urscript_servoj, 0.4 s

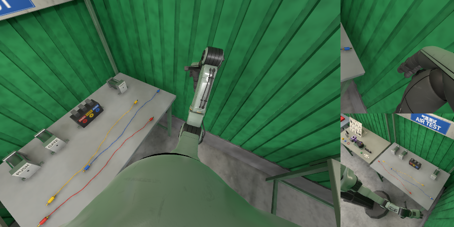R joints 22 42 103 14 -109 -13, 692 -176 344, 0 0 -100, 100 0 0, 115, tips 19 -13 148, 27 125 149, 5 126 150, -16 126 145. Torso joints 730. Base. Head -3 54. Camera 102 -5 850, 58 -3 -81, -5 -100 0
servoj([0.3792, 0.7267, 1.8019, 0.2392, -1.9074, -0.2272])
rq_move(0)
set_thumb([0.019, -0.013, 0.148])
set_index([0.027, 0.125, 0.149])
set_middle([0.005, 0.126, 0.150])
set_ring([-0.016, 0.126, 0.145])
set_torso([0.730])
set_base([0.000, 0.000, 0.0000])
set_head([-0.0489, 0.9493])

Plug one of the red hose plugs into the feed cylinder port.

servoj([0.3764, 0.7267, 1.8038, 0.2364, -1.9097, -0.2260])
set_base([0.101, 0.004, 0.0852])
